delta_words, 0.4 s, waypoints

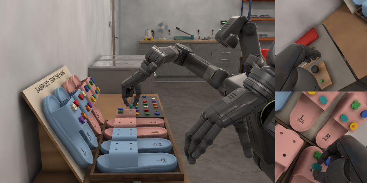R -28 320 1092, 0 100 -1, -100 0 -1, 5, tips 16 33 124, 15 61 125, 7 44 67, -10 42 60, -21 40 54. L 162 247 493, 0 100 0, 100 0 2, 96, tips 15 12 123, 21 -106 124, 4 -106 125, -13 -107 122, -28 -104 102. Base. Camera 432, 0 24 97, 100 0 0

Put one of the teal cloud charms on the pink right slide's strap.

R down 10 away 1 ccw 1 close 5t500504499i501496499m500500500r500500500l500500500 L right 0 tipaway 0 B500500500
